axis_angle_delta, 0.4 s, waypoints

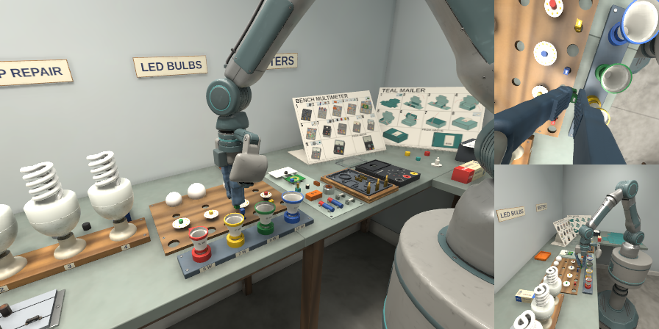R 437 284 86, 0 0 -100, -100 0 0, 9. Base. Camera -42 502 385, 82 -43 -37, -48 -87 -6

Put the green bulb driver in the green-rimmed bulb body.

position: -5.5 -4.4 3.1; rotation: 0.23 0.90 0.36 1.5; gripper: 0.7
base: 0.0 0.0 0.0
